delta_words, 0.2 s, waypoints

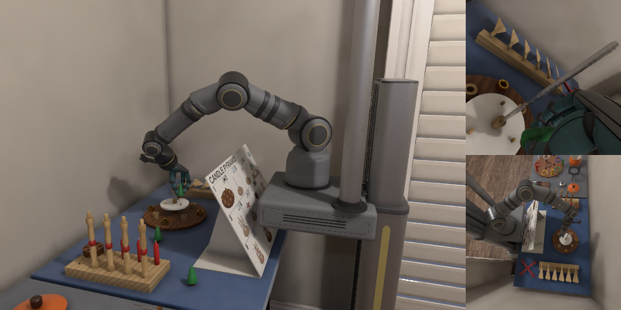R -184 420 1140, 2 100 -2, 66 0 75, 13, tips 14 25 104, 21 50 105, 5 52 105. Base. Camera 537, 0 25 97, 100 0 0

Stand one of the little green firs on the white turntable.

R left 1 down 12 away 9 tipaway 0 close 13t503521493i497488495m501489495 B500500500
